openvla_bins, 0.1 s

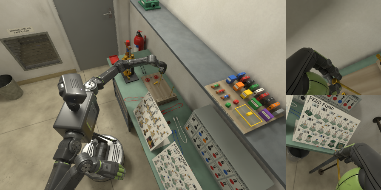R -164 410 821, -5 60 80, 100 8 0, 96, tips 15 -12 123, 21 106 124, 4 106 125, -13 107 122, -28 104 102. L 172 -202 1344, 3 55 83, -84 47 -28, 3, tips 14 -37 124, 24 -54 125, 5 -55 125, -11 -42 56, -22 -42 51. Base. Camera 2114, 4 -60 -80

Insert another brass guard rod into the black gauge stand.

128 128 128 128 128 128 255 128 128 128 128 128 128 128 128 128 128 128 128 128 128 128 116 114 126 128 127 126 0 128 128 128 128 128 128 128 128 128 128 128 128 128 128 128 128 128 128
